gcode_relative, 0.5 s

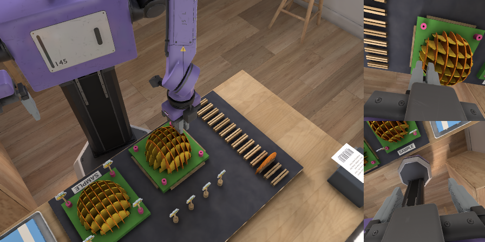R 340 -199 302, 0 0 -100, 0 -100 0, 94. L 417 181 128, -1 0 -100, 23 -97 -1, 11. Base. Camera 847 -24 847, -51 24 -82, 44 90 -1

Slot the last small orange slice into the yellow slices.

T2 G91 G1 X2.2 Y0.5 Z14.9 A0.0 B0.0 C-0.7 S8.4
